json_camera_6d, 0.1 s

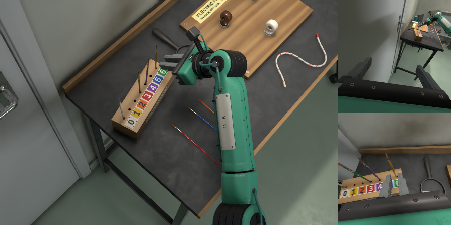R -8 -137 1107, -70 -12 70, 50 -78 38, 16. L -656 352 708, 40 -61 68, 88 45 -11, 110. Camera 1083, 6 -40 -91
{"right": {"position": [-0.008, -0.137, 1.107], "rotation": [-0.499, -0.620, -0.606, 0.505, -0.776, 0.379], "gripper": 0.016}, "left": {"position": [-0.656, 0.352, 0.708], "rotation": [0.242, -0.648, -0.722, 0.884, 0.453, -0.111], "gripper": 0.110}}

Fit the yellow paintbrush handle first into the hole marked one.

{"right": {"position": [-0.028, -0.146, 1.116], "rotation": [-0.498, -0.621, -0.606, 0.506, -0.775, 0.378], "gripper": 0.016}, "left": {"position": [-0.656, 0.352, 0.708], "rotation": [0.242, -0.647, -0.723, 0.884, 0.454, -0.110], "gripper": 0.110}}
